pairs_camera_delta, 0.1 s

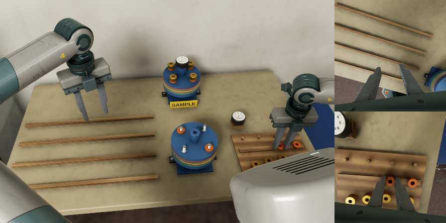R 396 115 1001, 1 69 72, 100 -2 1, 25. L -216 2 861, 1 69 73, 86 -37 34, 50. Camera 1688, -1 -69 -73

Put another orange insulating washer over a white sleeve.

R: position x=-5 y=-7 z=-8 rotation rx=+0.1 ry=+0.0 rz=+0.0 grip=-8 | L: position x=+0 y=+0 z=+0 grip=+1
